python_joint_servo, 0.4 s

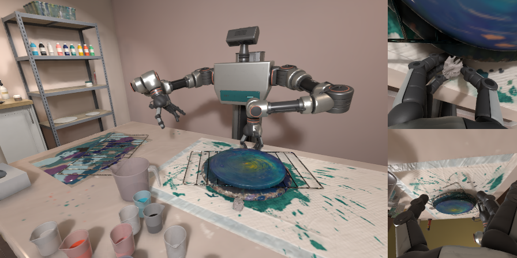R joints 73 44 -61 81 -84 90 37, 607 -214 185, 2 42 -91, -100 6 0, 99, tips 0 -59 145, 23 104 128, 0 58 146, -23 104 128. L joints 76 41 -92 114 -104 84 3, 423 161 21, 0 0 -100, 34 -94 0, 27, tips 0 23 145, 23 -15 146, 0 -22 147, -23 -8 147. Torso joints 600. Base. Camera 1341 347 466, -82 -47 -33, -49 87 -4
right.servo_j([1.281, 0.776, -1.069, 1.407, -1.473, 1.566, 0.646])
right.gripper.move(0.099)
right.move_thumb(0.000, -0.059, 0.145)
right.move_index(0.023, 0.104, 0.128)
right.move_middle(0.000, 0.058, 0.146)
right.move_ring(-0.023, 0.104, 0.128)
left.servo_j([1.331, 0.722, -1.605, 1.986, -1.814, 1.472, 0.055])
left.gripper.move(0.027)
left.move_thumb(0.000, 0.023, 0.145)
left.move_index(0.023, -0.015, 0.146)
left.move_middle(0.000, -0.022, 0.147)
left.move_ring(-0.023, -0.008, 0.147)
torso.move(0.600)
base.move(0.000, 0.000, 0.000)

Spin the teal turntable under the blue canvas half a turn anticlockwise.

right.servo_j([1.282, 0.777, -1.069, 1.408, -1.473, 1.566, 0.646])
right.move_index(0.023, 0.103, 0.128)
right.move_middle(0.000, 0.058, 0.147)
right.move_ring(-0.023, 0.103, 0.128)
left.servo_j([1.328, 0.536, -1.583, 1.865, -1.809, 1.506, 0.424])
left.gripper.move(0.012)
left.move_thumb(0.000, 0.017, 0.144)
left.move_index(0.023, -0.012, 0.145)
left.move_middle(0.000, -0.017, 0.146)
left.move_ring(-0.023, -0.006, 0.145)
